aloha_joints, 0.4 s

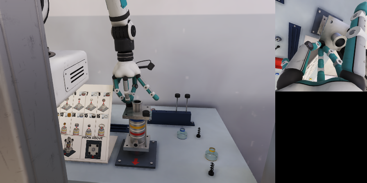R joints 22 31 128 -10 24 -161, 416 -165 223, -6 -5 -100, -84 54 2, 9, tips 0 -14 149, 108 -35 133, 8 10 148, -8 9 148, -113 -37 129. Torso joints 936. Base. Camera -326 -287 520, 94 11 -34, 11 -99 -1
[0.392, 0.539, 2.227, -0.174, 0.412, -2.803, 0.06, 0.000, -0.014, 0.149, 0.108, -0.035, 0.133, 0.008, 0.010, 0.148, -0.008, 0.009, 0.148, -0.113, -0.037, 0.129, 0.936, 0.000, 0.000, 0.000]

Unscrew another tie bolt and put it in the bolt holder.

[0.394, 0.529, 2.231, -0.173, 0.416, -2.159, 0.04, 0.000, -0.011, 0.147, 0.113, -0.036, 0.129, 0.007, 0.009, 0.147, -0.006, 0.009, 0.147, -0.113, -0.036, 0.129, 0.936, 0.000, 0.000, 0.000]
